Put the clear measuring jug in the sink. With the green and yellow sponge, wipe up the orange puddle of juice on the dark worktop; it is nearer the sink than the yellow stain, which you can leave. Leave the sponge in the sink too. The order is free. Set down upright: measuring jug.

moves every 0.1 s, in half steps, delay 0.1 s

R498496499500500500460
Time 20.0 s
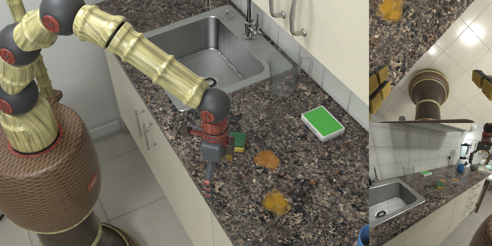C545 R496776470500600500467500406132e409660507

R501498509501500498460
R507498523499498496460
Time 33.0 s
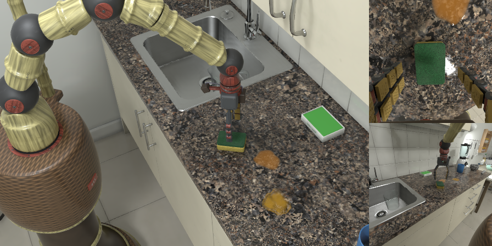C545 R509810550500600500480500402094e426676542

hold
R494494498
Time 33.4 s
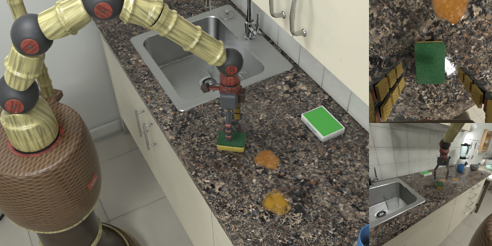C545 R509809550500600500480500402094e426676542

hold
R498512499
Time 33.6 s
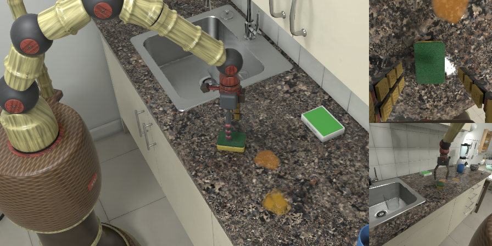C545 R509809550500600500480500402094e426675542

R498528499
R496550501
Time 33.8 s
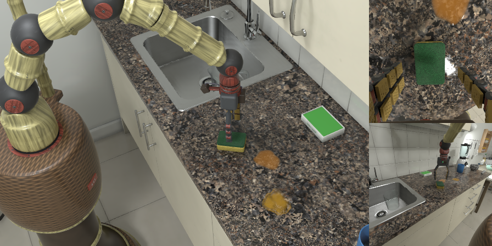C545 R509810550500600500480500402094e426676542

R496558501500502500460
R496554501500502500460
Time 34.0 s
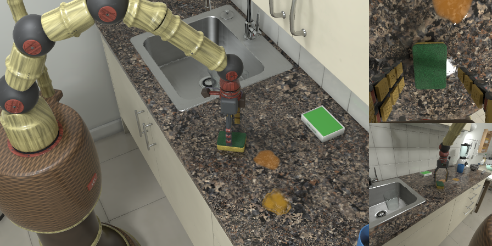C545 R509817550500600500480500402094e428679542

R496536499501502498460
R496516499
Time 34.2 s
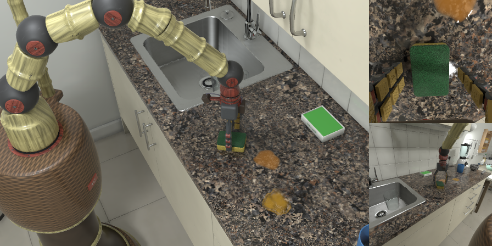C545 R509822550499600500479500402093e431682542

R494504498501500498460
R496496499500500500460
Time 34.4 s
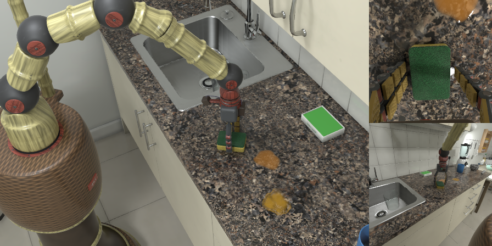C545 R509824550500600500479500402079e431683542

hold
hold
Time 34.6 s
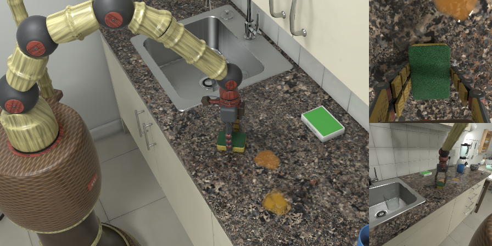C545 R509824550500600500479500402062e431683542

hold
R496498499
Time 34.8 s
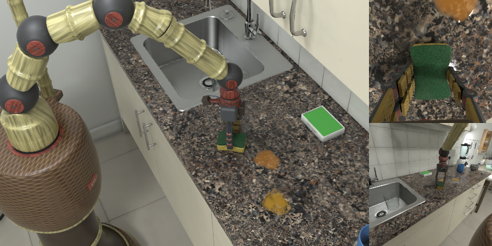C545 R509824550500600500479500402050e432683542

R496498499500500500493
hold
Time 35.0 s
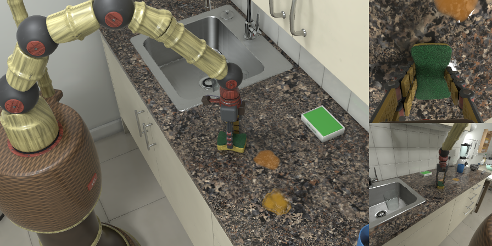C545 R509823550500600500479500402046e431683542

R496500499
R497498497
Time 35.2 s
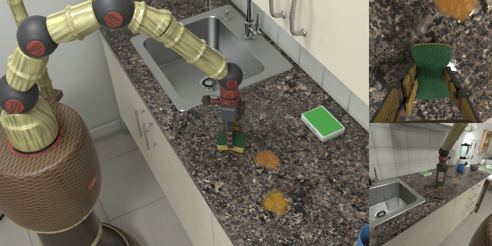C545 R509823550500600500479500402044e431683542

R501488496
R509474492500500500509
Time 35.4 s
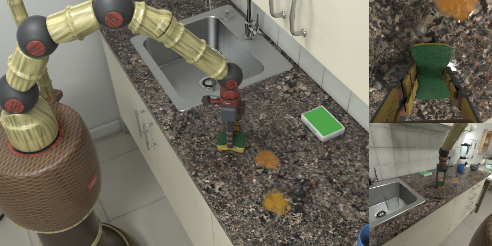C545 R509823550500600500479500402044e432683542

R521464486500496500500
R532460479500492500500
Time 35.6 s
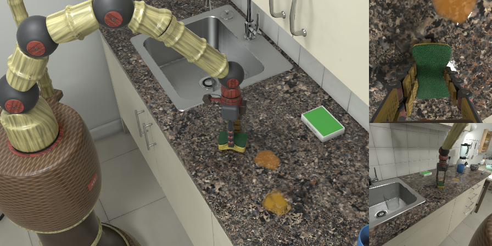C545 R510821549500600500479500402043e431683542

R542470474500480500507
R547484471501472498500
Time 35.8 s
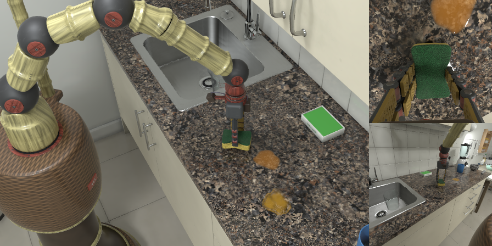C545 R513818548500600500482500402049e432682541

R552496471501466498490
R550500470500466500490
